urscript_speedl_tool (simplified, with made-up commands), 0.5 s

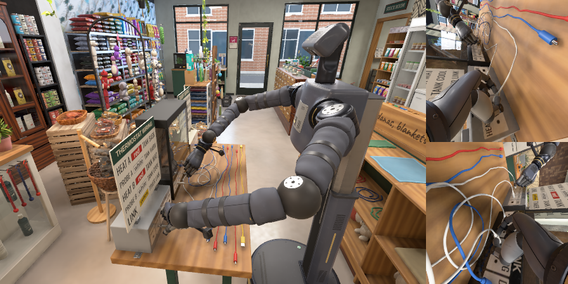R -131 600 923, -58 81 5, -8 0 -100, 1, tips 18 35 106, 19 58 108, 6 45 63, -11 43 55, -22 42 50. L -169 601 575, -57 82 8, -14 0 -99, 1, tips 18 -35 107, 18 -58 108, 7 -45 62, -10 -44 55, -22 -42 51. Base. Camera 1526, 0 41 91, 100 0 0

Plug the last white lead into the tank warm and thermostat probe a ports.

right: speedl(in_tool([-0.008, -0.001, 0.005, 0.00, 0.00, 0.00]), a=5)
right: rq_move(254)
right: set_thumb([0.000, 0.000, 0.000])
right: set_index([0.000, 0.000, 0.000])
right: set_middle([0.000, 0.000, 0.000])
right: set_ring([0.000, 0.000, 0.000])
right: set_little([0.000, 0.000, 0.000])
left: speedl(in_tool([-0.006, 0.001, 0.006, 0.00, 0.00, 0.00]), a=5)
left: rq_move(253)
left: set_thumb([0.000, -0.005, -0.002])
left: set_index([0.002, 0.006, -0.004])
left: set_middle([0.000, 0.000, 0.000])
left: set_ring([0.000, 0.002, 0.001])
left: set_little([0.000, 0.000, 0.000])
set_base([0.000, 0.000, 0.000])
